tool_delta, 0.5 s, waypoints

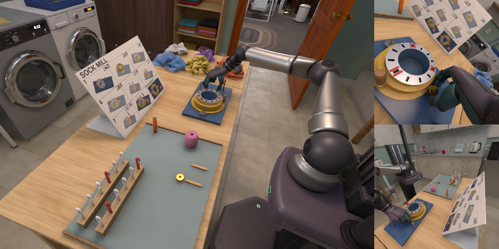R 177 581 923, 0 100 0, -100 0 4, 33, tips 15 23 124, 24 71 125, 6 71 125, -10 40 66, -22 39 60. Base. Camera 624, 5 67 74, 100 -7 0

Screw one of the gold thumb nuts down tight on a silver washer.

R500500500500500498493t500504500i500497500m500496500r500500499l500500500 B500500500
